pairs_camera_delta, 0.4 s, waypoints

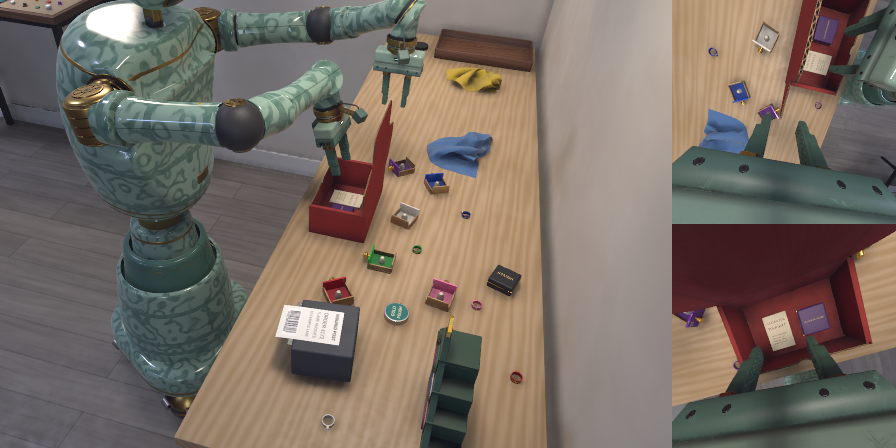R 11 -148 1314, 20 80 57, -35 60 -72, 60. L 141 -300 1320, -6 81 58, -96 -20 18, 35. Base. Camera 854, 4 -77 -64

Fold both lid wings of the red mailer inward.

R: position x=+0 y=+12 z=-113 rotation rx=+7.1 ry=+22.3 rz=+22.9 grip=-11 | L: position x=+0 y=+0 z=-1 rotation rx=-0.1 ry=-0.4 rz=-0.3 | base forward=+0 left=+0 turn_left=+0.0
